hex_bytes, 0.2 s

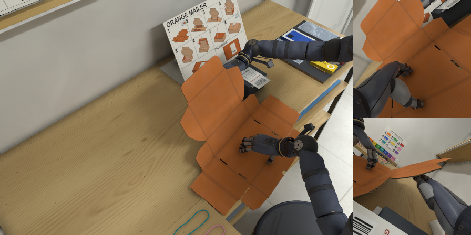R 192 941 935, -40 80 -45, -53 -60 -59, 29, tips 56 104 74, 27 144 97, 4 153 102, -18 145 97, -39 121 88. L 290 990 668, -13 99 11, 78 17 -60, 84, tips 15 3 124, 21 -96 125, 4 -96 125, -12 -97 122, -28 -97 106. Base. Camera 1855, 0 76 65, 100 0 0

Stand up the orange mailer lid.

83B7CB8317FC8187E3B208008008008008008008008008008008008008008008008087EF81C64F7DC8061F9800800800800800800800800800800800800800800800800800800
